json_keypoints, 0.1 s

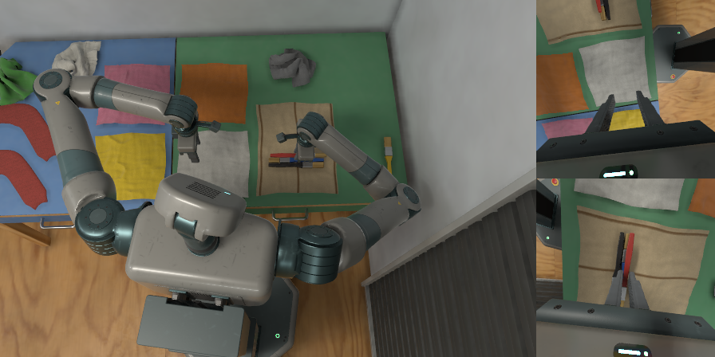R 497 -184 881, 7 10 -99, 99 14 9, 14. L 410 138 1013, 0 0 -100, -99 -13 0, 50. Base. Camera -131 -153 2357, 34 4 -94, 13 -99 1
{"right": {"points": [488.0, -196.0, 999.7, 480.2, -186.2, 879.2, 513.4, -181.6, 882.1]}, "left": {"points": [410.1, 138.1, 1132.8, 375.4, 132.8, 1012.8, 444.8, 142.2, 1012.7]}, "base": [0.0, 0.0, 0.000]}

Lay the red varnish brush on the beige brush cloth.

{"right": {"points": [486.2, -194.3, 984.2, 480.3, -184.3, 863.9, 509.8, -180.2, 866.5]}, "left": {"points": [410.1, 138.0, 1132.8, 375.4, 132.7, 1012.8, 444.8, 142.1, 1012.7]}, "base": [-0.1, 0.1, 0.000]}
